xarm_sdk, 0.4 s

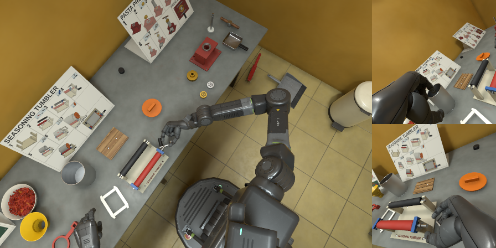R 437 -149 97, -9 87 -49, 96 -5 -27, 18, tips 16 24 125, 16 70 125, 7 43 74, -10 40 66, -22 39 60. L 451 255 241, 38 -26 -89, -74 50 -46, 25, tips 15 -19 124, 15 -75 125, 6 -44 74, -10 -40 66, -21 -39 60. Base. Camera 213 5 1225, 17 -23 -96, -82 -58 -1
right.set_servo_cartesian([436.8, -148.7, 97.4, -150.6, -55.9, 61.9])
right.set_gripper_position(158)
right.move_thumb(15.6, 23.8, 124.7)
right.move_index(15.6, 70.1, 125.4)
right.move_middle(6.5, 43.2, 73.8)
right.move_ring(-9.8, 40.2, 65.7)
right.move_little(-21.7, 38.8, 59.5)
left.set_servo_cartesian([450.9, 254.9, 240.6, -152.5, -0.1, -124.1])
left.set_gripper_position(221)
left.move_thumb(15.0, -19.2, 124.3)
left.move_index(15.1, -74.6, 125.4)
left.move_middle(6.4, -43.8, 73.8)
left.move_ring(-9.9, -40.2, 66.4)
left.move_little(-21.0, -39.4, 59.9)
base.move(0.0, 0.0, 0.0)

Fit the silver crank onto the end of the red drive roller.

right.set_servo_cartesian([436.6, -157.3, 88.1, -105.8, -56.1, 16.5])
right.move_thumb(15.5, 24.0, 124.8)
right.move_index(16.2, 70.1, 124.9)
right.move_middle(6.5, 43.3, 74.0)
right.move_ring(-9.8, 40.2, 65.8)
right.move_little(-21.5, 38.8, 59.6)
left.set_gripper_position(224)
left.move_thumb(15.2, -19.4, 124.1)
left.move_index(15.0, -74.7, 125.4)
left.move_middle(5.6, -43.9, 74.0)
left.move_ring(-9.9, -40.2, 66.6)
left.move_little(-20.7, -39.5, 60.1)
base.move(0.0, -0.1, 0.0)
